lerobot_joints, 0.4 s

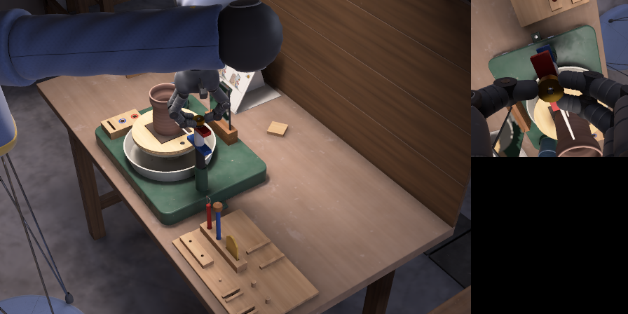R joints 104 45 -115 126 -72 -1 10, 604 -221 1041, 0 0 -100, -93 36 0, 20, tips 0 -24 158, 15 19 159, -15 19 160. Torso joints 842. Base. Camera -58 -1430 2106, 41 64 -65, 84 -54 0
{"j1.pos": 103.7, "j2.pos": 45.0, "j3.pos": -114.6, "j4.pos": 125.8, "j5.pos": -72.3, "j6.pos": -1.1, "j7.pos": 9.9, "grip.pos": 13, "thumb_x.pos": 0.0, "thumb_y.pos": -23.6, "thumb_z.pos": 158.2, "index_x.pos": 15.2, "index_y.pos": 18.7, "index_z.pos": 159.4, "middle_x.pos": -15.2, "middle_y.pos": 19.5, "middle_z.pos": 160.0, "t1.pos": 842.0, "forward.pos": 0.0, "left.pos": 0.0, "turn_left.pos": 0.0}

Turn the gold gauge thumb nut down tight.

{"j1.pos": 102.4, "j2.pos": 45.4, "j3.pos": -112.8, "j4.pos": 125.9, "j5.pos": -73.7, "j6.pos": -1.5, "j7.pos": 55.0, "grip.pos": 3, "thumb_x.pos": 0.0, "thumb_y.pos": -17.3, "thumb_z.pos": 155.3, "index_x.pos": 15.2, "index_y.pos": 14.8, "index_z.pos": 157.6, "middle_x.pos": -15.2, "middle_y.pos": 13.5, "middle_z.pos": 157.0, "t1.pos": 841.2, "forward.pos": 0.0, "left.pos": 0.0, "turn_left.pos": 0.0}
